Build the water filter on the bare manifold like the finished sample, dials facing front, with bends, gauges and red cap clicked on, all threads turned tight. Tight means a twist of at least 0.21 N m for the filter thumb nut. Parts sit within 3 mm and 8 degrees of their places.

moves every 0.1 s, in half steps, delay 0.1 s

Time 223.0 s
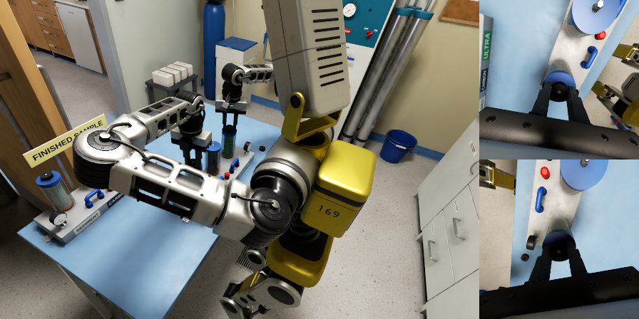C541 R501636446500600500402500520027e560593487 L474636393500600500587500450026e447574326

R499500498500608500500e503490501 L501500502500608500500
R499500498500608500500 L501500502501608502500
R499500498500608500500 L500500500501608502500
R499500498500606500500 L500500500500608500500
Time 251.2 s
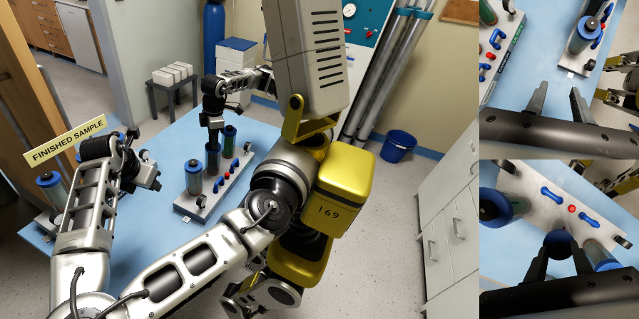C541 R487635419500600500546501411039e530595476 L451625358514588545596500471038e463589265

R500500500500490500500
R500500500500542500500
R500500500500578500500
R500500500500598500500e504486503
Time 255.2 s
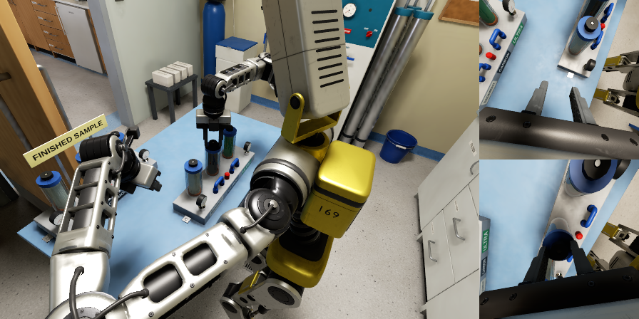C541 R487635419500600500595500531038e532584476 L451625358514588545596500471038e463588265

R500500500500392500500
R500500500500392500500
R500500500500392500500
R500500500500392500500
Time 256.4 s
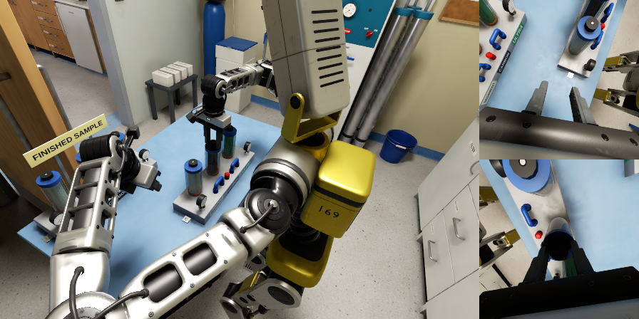C541 R487635419500600500407500537038e531590476 L451625358514588545596500471038e463588265

R500500500500392500500e500502500
R500502500500392500500
R500500500500392500500
R500500500500392500500
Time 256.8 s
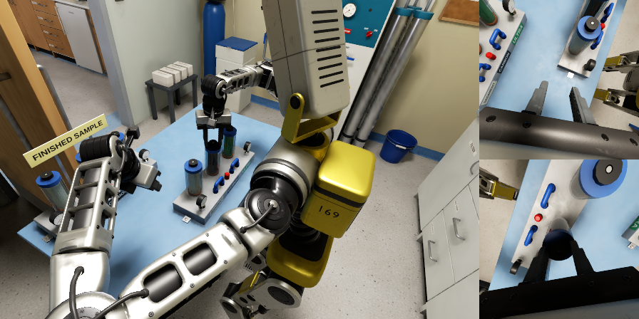C541 R487635419500600500410500457038e531592476 L451625358514588545596500471038e463588265

R500500500500394500500
R500500500502394499500
R500500500502392499500
R500500500500392500500
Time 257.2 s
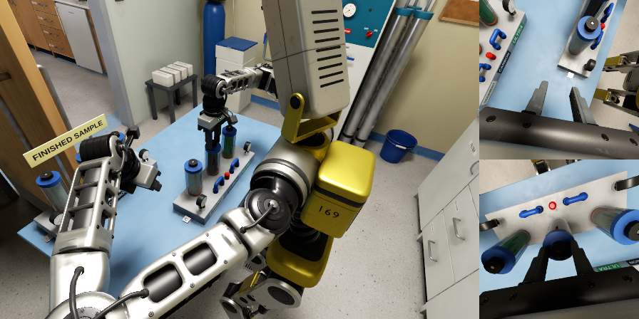C541 R487635419500600500469500405038e530594476 L451625358514588545596500471038e463588265

R500500500500392500500e500502500
R500500500500396500500
R500500500500410500500
R500500500500436500462
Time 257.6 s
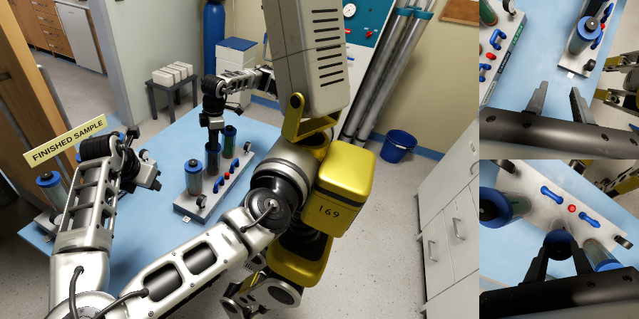C541 R487635419500600500546500411038e530595476 L451625358514588545596500471038e463588265

R500500500500488500500
R500500500500542500500
R500500500500580500500
R500500500500600500500
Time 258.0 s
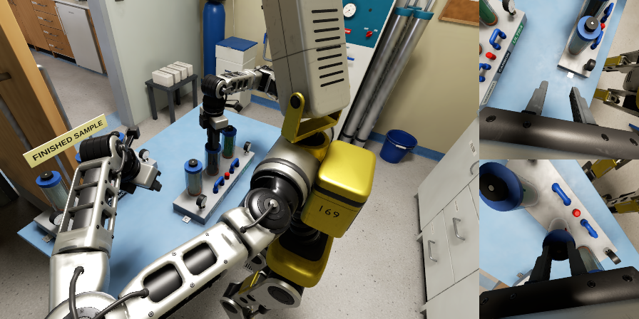C541 R487635419500600500542500409027e530595476 L451625358514588545596500471038e463588265

R500500500500606500500e504486503
R500500500500606500500
R500500500500608500500
R500500500500608500500
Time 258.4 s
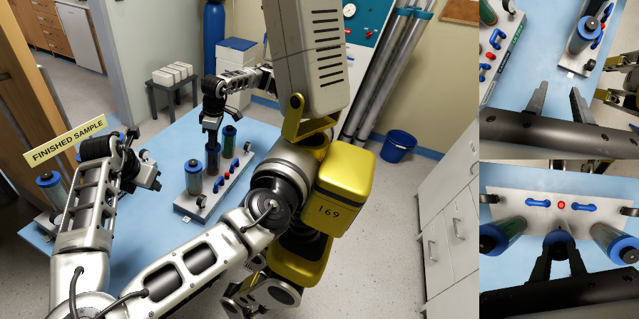C541 R487635419500600500465500407027e531592476 L451625358514588545596500471038e463588265

R500500500500608500500
R500500500500608500500
R500500500500608500500
R500500500500608500500
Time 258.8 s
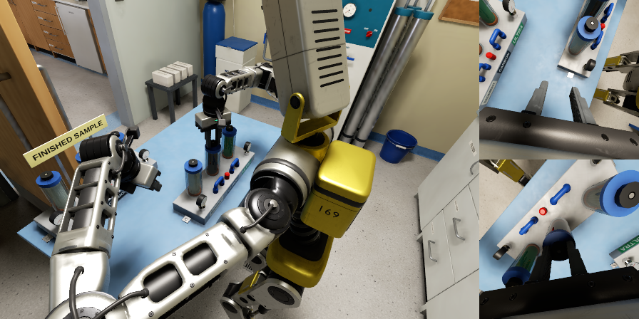C541 R487635419500600500407500462027e531591476 L451625358514588545596500471038e463588265

R500500500500608500500e504490503
R500500500500608500500
R500500500500608500500
R500500500500608500500
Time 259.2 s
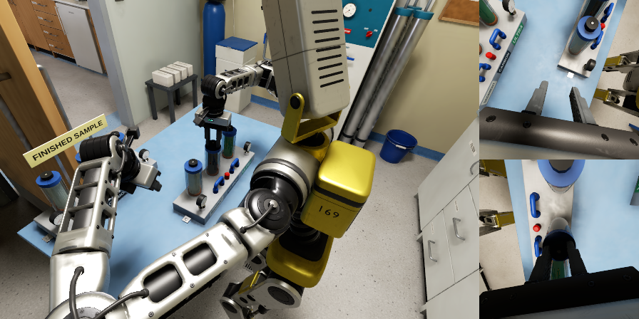C541 R487635419500600500409500542027e531590476 L451625358514588545596500471038e463588265

R500500500500608500500e503488501
R500500500501606502500
R500500500501606502500
R500500500500608500500
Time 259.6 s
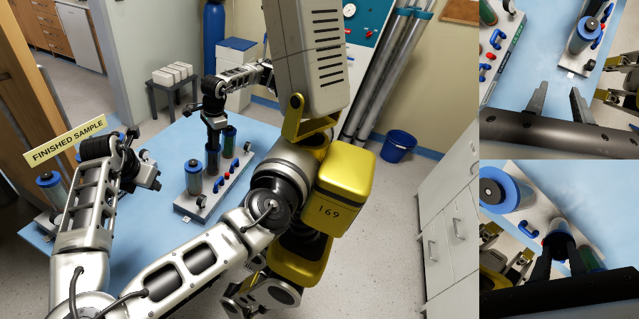C541 R487635419500600500467500595027e531588476 L451625359514588545596500471038e463588265

R500500500500608500500
R500500500501608502500e505484502
R500500500501608502500
R500500500500608500500
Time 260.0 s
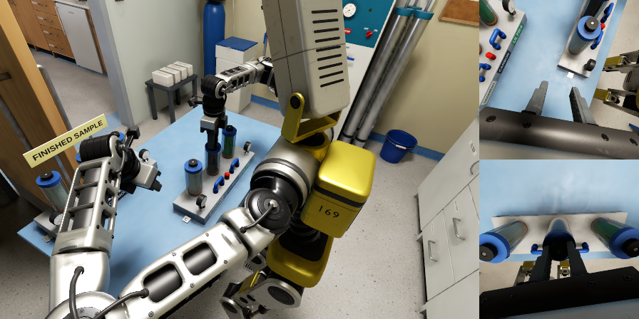C541 R487635419500600500547500588027e532585476 L451626358514588545596500471038e463589265

R500500500500608500500
R500500500501608502500
R500500500500608500500
R500500500500604500500
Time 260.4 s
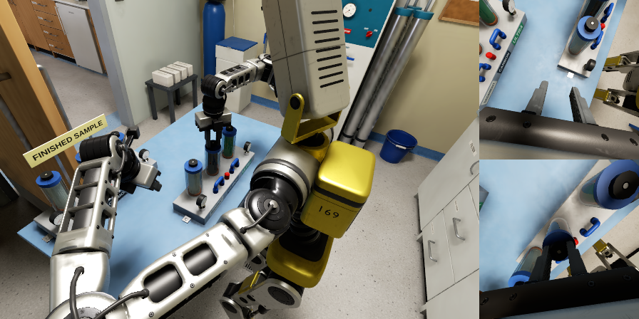C541 R487635419500600500597500526027e532583476 L451625358514588545596500471038e463589265

R500500500500590500500
R500500500500570500500
R500500500500538500500e502488499
R500500500500512500500
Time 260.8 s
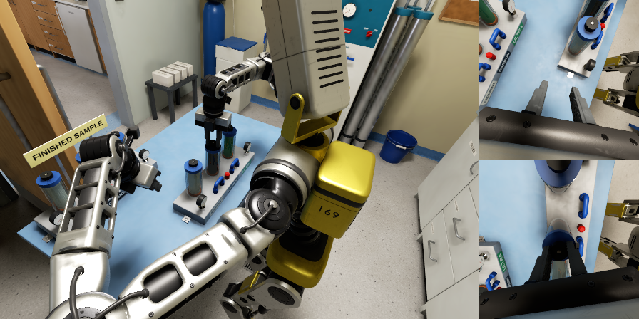C541 R487636419500600500594500467027e533581476 L451625358514588545596500471038e463588265

hold
hold
R500500500500472500511
R500500500500442500500
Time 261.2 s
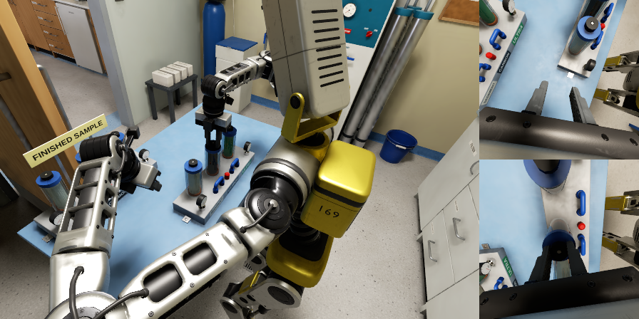C541 R487636419500600500594500467027e533581476 L451625359514588545596500471038e463588265

R500500500500418500500
R498500501501402502500
R498500501501394502500
R502500499500392500500
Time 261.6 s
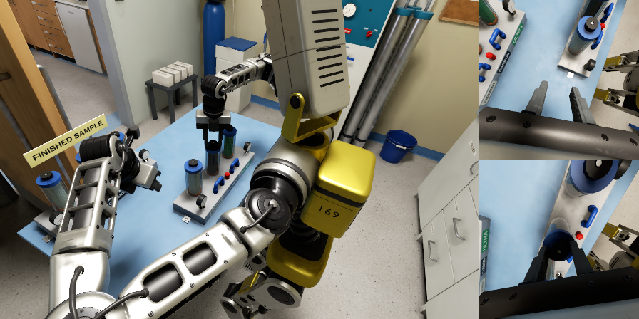C541 R487636419499600500595500531038e532584476 L451625358514588545596500471038e463588265

R500500500500392500500
R500502500502394499500
R500500500502394499500e497504499
R500500500500392500500
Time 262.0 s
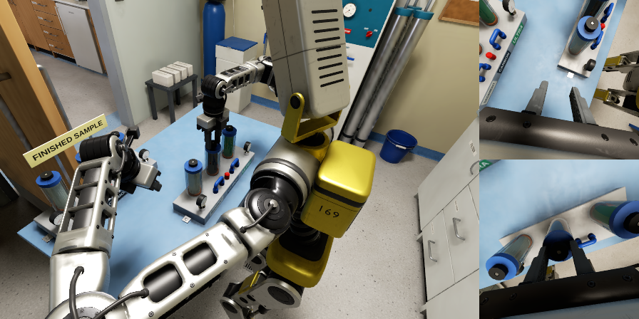C541 R487636419500600500542500591038e532586476 L451625359514588545596500471038e463588265

R500500500500392500500
R500500500500392500500
R500500500500392500500
R500500500500392500500
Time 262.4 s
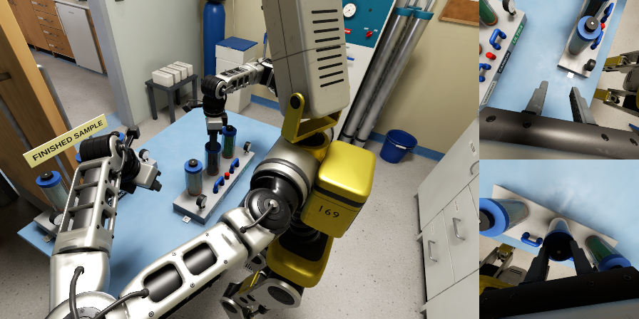C541 R487636419500600500463500593038e531589476 L451625358514588545596500471038e463588265

R500500500500392500500e500502500
R500500500500394500500
R500500500500394500500
R500500500500392500500
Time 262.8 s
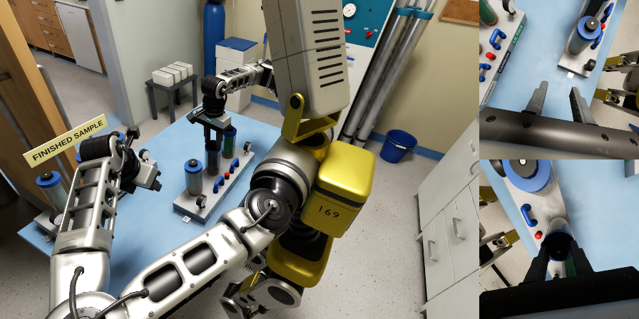C541 R487636419500600500407500537038e531590476 L451625358514588545596500471038e463588265

R500500500502392499500
R500500500502392499500
R500500500500392500500
R500500500500392500500
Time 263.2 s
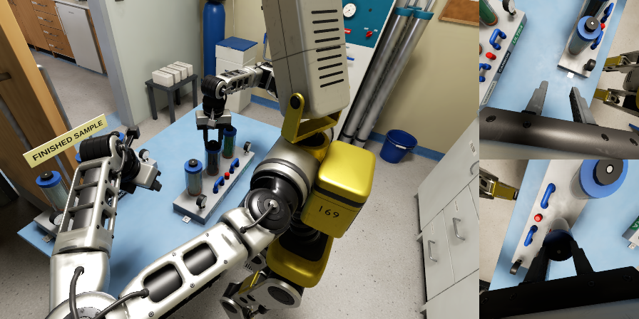C541 R487636419500600500410500457038e531592476 L451625358514588545596500471038e463588265

R500500500500394500500e500502500
R500500500500394500500
R500500500500392500500
R500502500502392499500
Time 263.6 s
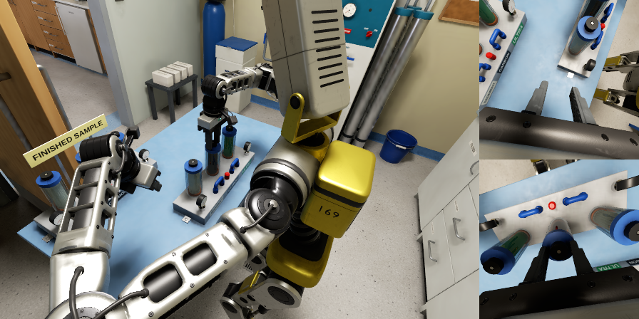C541 R487635419499600500469500405038e531593476 L451625358514588545596500471038e463588265

R500500500502392499500
R500500500500396500500
R500500500500410500500
R500500500500436500462
